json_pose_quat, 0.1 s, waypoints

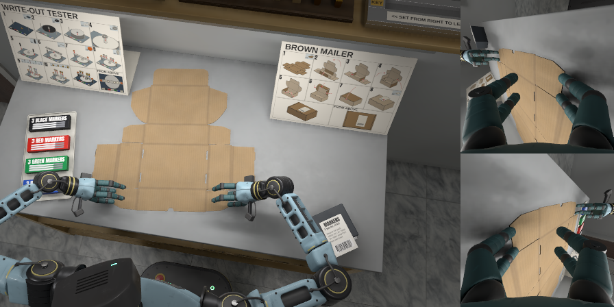R 420 -143 864, -11 77 -63, -9 62 78, 61, tips 19 -40 131, 19 37 131, -19 37 131, -19 -40 131. L 370 210 864, 11 -77 -62, -8 62 -78, 61, tips 19 40 131, 19 -37 131, -19 -37 131, -19 40 131. Base. Camera 122 -240 2165, 33 7 -94, 17 -99 -2
{"right": {"position": [0.420, -0.143, 0.864], "rotation": [0.030, 0.063, -0.900, -0.431], "gripper": 0.061, "thumb": [0.019, -0.040, 0.131], "index": [0.019, 0.037, 0.131], "middle": [-0.019, 0.037, 0.131], "ring": [-0.019, -0.040, 0.131]}, "left": {"position": [0.370, 0.210, 0.864], "rotation": [0.031, -0.060, 0.899, -0.432], "gripper": 0.061, "thumb": [0.019, 0.040, 0.131], "index": [0.019, -0.037, 0.131], "middle": [-0.019, -0.037, 0.131], "ring": [-0.019, 0.040, 0.131]}, "base": [0.000, 0.000, 0.000]}

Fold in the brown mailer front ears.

{"right": {"position": [0.413, -0.138, 0.876], "rotation": [0.028, 0.065, -0.895, -0.440], "gripper": 0.055, "thumb": [0.019, -0.036, 0.131], "index": [0.019, 0.033, 0.131], "middle": [-0.019, 0.033, 0.131], "ring": [-0.019, -0.034, 0.131]}, "left": {"position": [0.370, 0.199, 0.875], "rotation": [0.032, -0.064, 0.896, -0.437], "gripper": 0.055, "thumb": [0.019, 0.036, 0.131], "index": [0.019, -0.033, 0.131], "middle": [-0.019, -0.033, 0.131], "ring": [-0.019, 0.034, 0.131]}}
